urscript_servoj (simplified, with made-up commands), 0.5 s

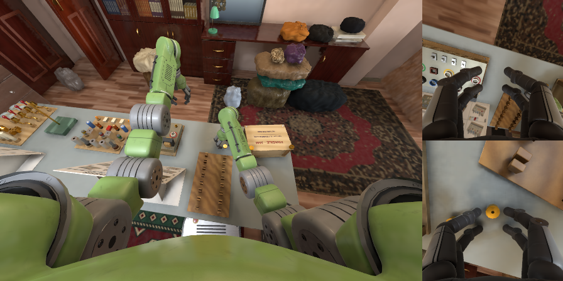R joints -16 5 42 51 42 -122 -53, 538 -70 15, 0 0 -100, -35 94 0, 38, tips 18 -27 147, 18 27 147, -18 27 147, -18 -27 146. L joints -2 48 37 21 129 136 -132, 682 176 223, 0 0 -100, 13 -99 0, 38, tips 19 27 147, 18 -27 147, -18 -27 146, -18 27 146. Torso joints 721. Base. Camera 104 2 757, 52 1 -85, 2 -100 0
right: servoj([-0.2735, 0.0914, 0.7387, 0.8942, 0.7297, -2.1260, -0.9263])
right: rq_move(178)
right: set_thumb([0.018, -0.027, 0.147])
right: set_index([0.018, 0.027, 0.147])
right: set_middle([-0.018, 0.027, 0.147])
right: set_ring([-0.018, -0.027, 0.146])
left: servoj([-0.0339, 0.8454, 0.6465, 0.3732, 2.2557, 2.3722, -2.2956])
left: rq_move(178)
left: set_thumb([0.019, 0.027, 0.147])
left: set_index([0.018, -0.027, 0.147])
left: set_middle([-0.018, -0.027, 0.146])
left: set_ring([-0.018, 0.027, 0.146])
set_torso([0.721])
set_base([0.000, 0.000, 0.0000])

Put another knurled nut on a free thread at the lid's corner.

right: servoj([-0.2748, 0.0883, 0.7416, 0.8955, 0.7296, -2.1271, -0.9242])
right: rq_move(204)
right: set_thumb([0.018, -0.018, 0.147])
right: set_index([0.018, 0.019, 0.146])
right: set_middle([-0.018, 0.019, 0.146])
right: set_ring([-0.018, -0.019, 0.146])
left: servoj([-0.0339, 0.8470, 0.6448, 0.3728, 2.2561, 2.3716, -2.2952])
left: set_middle([-0.018, -0.026, 0.146])
left: set_ring([-0.018, 0.026, 0.147])
set_base([0.000, 0.000, 0.0001])
